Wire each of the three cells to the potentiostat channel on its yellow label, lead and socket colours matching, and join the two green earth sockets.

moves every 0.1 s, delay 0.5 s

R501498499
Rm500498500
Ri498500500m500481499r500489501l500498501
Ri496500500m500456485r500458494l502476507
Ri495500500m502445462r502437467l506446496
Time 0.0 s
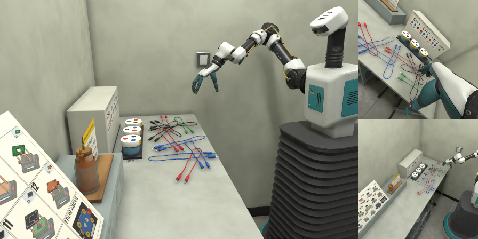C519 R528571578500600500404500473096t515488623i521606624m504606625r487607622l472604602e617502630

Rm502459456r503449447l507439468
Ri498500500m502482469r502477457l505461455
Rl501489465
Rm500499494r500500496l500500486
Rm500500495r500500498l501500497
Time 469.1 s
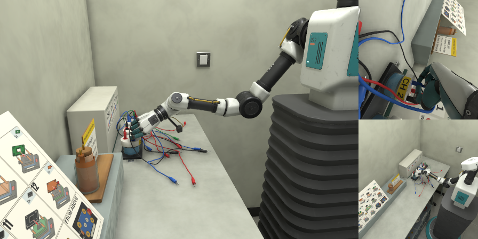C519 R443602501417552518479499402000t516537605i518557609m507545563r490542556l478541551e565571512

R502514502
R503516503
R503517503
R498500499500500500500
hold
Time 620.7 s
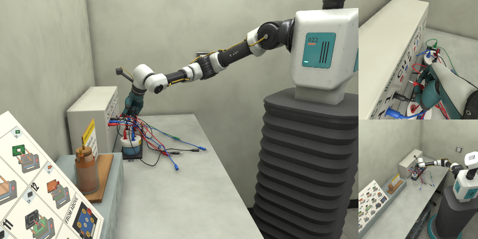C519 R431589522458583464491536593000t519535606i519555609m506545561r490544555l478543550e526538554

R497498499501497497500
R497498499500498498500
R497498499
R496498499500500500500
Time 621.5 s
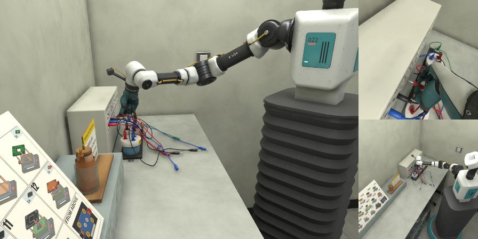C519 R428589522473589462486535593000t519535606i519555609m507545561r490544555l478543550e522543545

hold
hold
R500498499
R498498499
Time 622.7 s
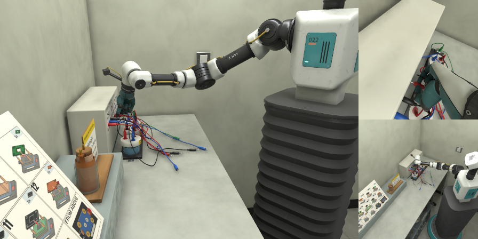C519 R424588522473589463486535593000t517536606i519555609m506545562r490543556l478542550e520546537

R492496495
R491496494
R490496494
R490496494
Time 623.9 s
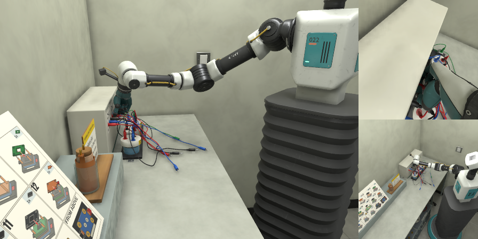C519 R421589521473589463487535593000t514537606i518556609m506545562r490544556l478542551e517546530

R502497498t505513492i503487490m500499505r500499502l501499503
Rt503501499i500501497m500498508r500499505l501498507
R503496499t503494502i499507499m500497509r500498506l500498505
R504493501t503493502i499507499m500500507l500499503
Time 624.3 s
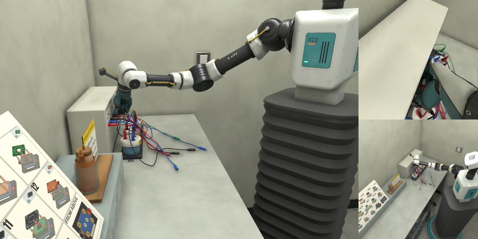C519 R421589521474589463487535593000t514537606i518556609m506545562r490544556l478542551e518546532

R506487504t501494500i499506499r500500502l500500502
R511474508t500498499i500502500m500501502r500500502
R517464511501500501500t499497499i499503500l500500502
R520462509510495502500i500502500r500500502
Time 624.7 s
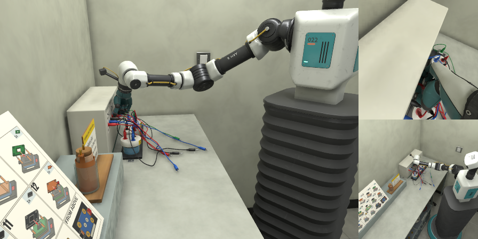C519 R422588521473589463486535593000t516536606i518558608m507543569r490542560l479540555e518546533

R522469504520490503500r500500502
R523476496525486504500i500501500l501500501
R524481490525484505500r500499501
R527487484524482505500
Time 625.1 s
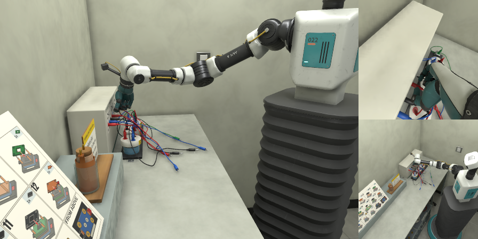C519 R424581523473589463486535593009t518530606i518564608m507544574r490541563l478540558e519543539

R530493480521480505500
R533500476518478505500
R535504472516475505500
R537511469513473504500
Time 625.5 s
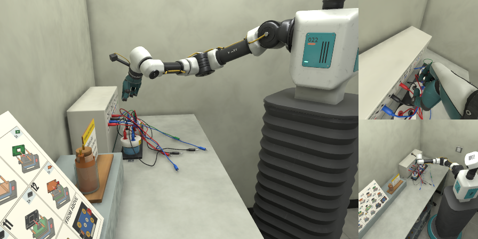C519 R434569524471595488468502595012t517528606i518566607m507543574r490541566l479539559e522534553

R538515467510472502500
R539519467507472501500
R539523466505470499500
R538527467503470497500
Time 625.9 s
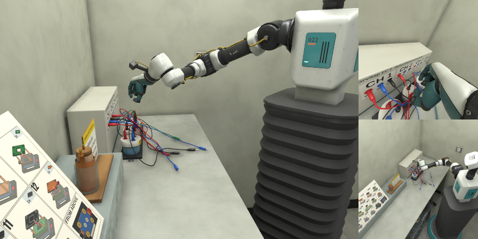C519 R445568516466594504445477580012t517528606i517567608m507543574r490540566l479539560e526535557

R535530468501470496500
R532532469499470494500
R529534471497470492500
R525535474495472490500
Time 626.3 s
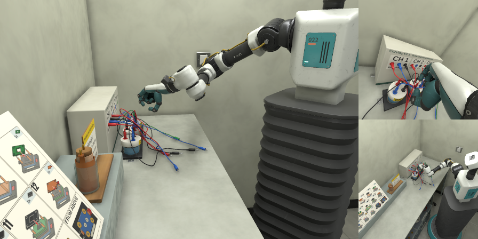C519 R461575504461592502419465548012t517528606i517567608m507543574r490540566l479539560e534539563

R521536476493473487500
R516536481489477484500
R512535486486481482500
R507529493484488483500
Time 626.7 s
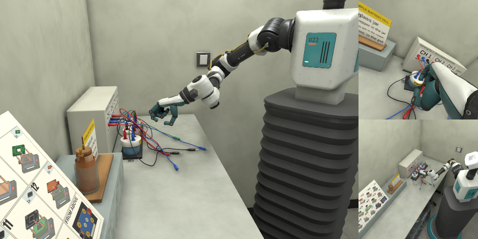C519 R476587491469594488405470509012t517528606i517567608m507543574r490540566l479539560e543540569

R502522497484493485500
R499519500490498491500
R499518499496500496500
R500516498499500499500
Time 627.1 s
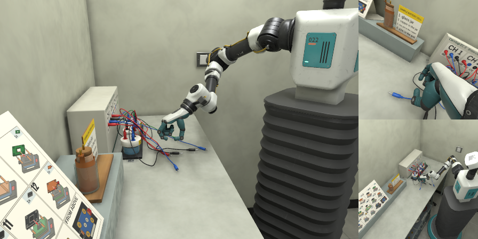C519 R485602483495595470404487476012t517528606i517567608m507543574r490540566l479539560e542531572

R500510498
R500505499
hold
hold
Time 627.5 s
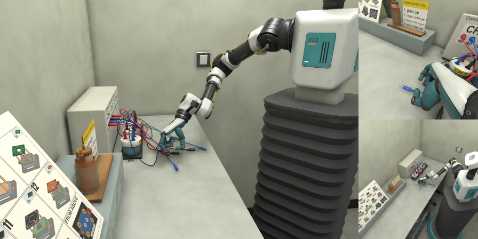C519 R488612481514588454405498468012t517528606i517567608m507543574r490540566l479539560e547538572

hold
hold
R502504492500501500500
R504510485500502499500
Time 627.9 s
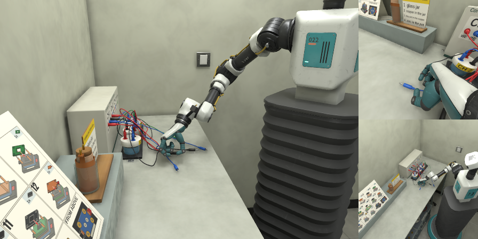C519 R488616481514587454405499468012t517528606i517567608m507543574r490540566l479539560e552547569

R505513482501502499500
R505512483501502499500
R504512487
R503513491
R501511495
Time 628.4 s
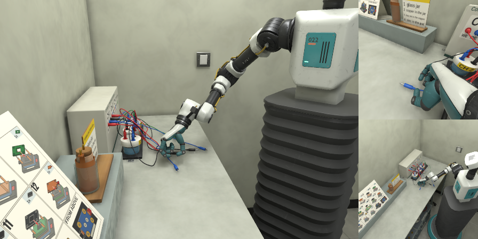C519 R488618479514587453405499469012t517528606i517567608m507543574r490540566l479539560e554549568

R501508497
hold
hold
R500501500t500504500i500495500
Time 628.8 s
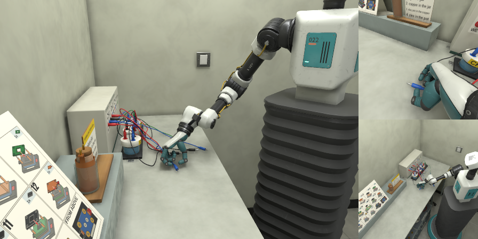C519 R490623473514587453404500471012t517528606i517567608m507543574r490540566l479539560e562562559

hold
hold
Rt500502501i501496501
Rt500502501i501496501
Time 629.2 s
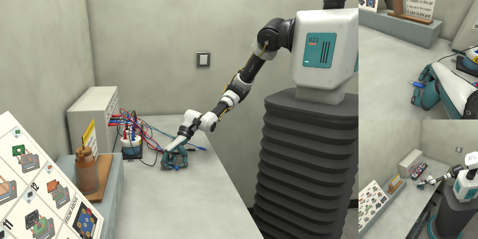C519 R490626473514587453404500471012t517528606i517567607m507543574r490540566l479539560e564566556

Ri500496500
Rt499503500i500495500
Rt499503500i500495500
Rt499499500i500500501
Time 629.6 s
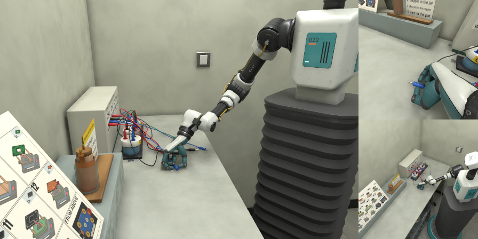C519 R490626473514587453404500471006t518532606i518562607m507543574r490540566l479539560e564566556

Rt500508495i501493495m500500498r500500499l500500499
Rt502517489i504485489m500500497r500500497l500500497
Rt503523485i505480485m500500497
Rt503523486i505479486m500500497r500500497l501500497
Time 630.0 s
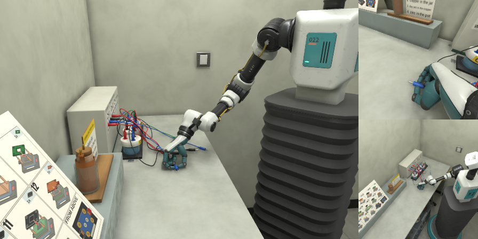C519 R490626473514587453404500471001t518534607i518557608m507543574r490540566l479539560e564566556

Ri505479485m500500497r500500497l501501498
Rm500500497l501501498
Rt503523485m500500497r500500497l500500498
hold
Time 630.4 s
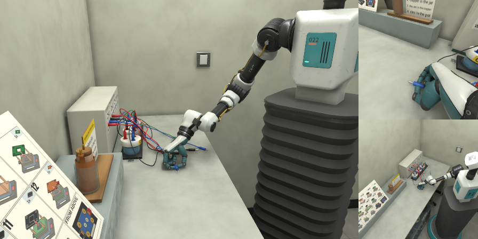C519 R490626473514587453404500471000t518535605i519556607m507544572r490540564l479539558e564566556

R500499499m500500497r499500497l500500498
R500494499
R500486499m500500497r500501498l500501498
R500469499t502519488i504481487
R501457500500502500500t501515491i503485490m500500497r500501498l500501498
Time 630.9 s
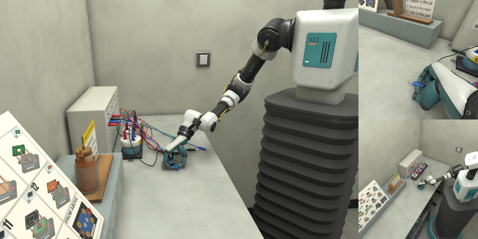C519 R490626473514587453404500471000t518535606i519556607m507544567r491540560l479540554e564566556

R502463499503508497500t501510494i502489493m500501498
R502476498505514493500t501513493i502487492r499501499l500501499
R501488497505520489500t502515491i502485490m500501500r499502500
R502496498505524487500
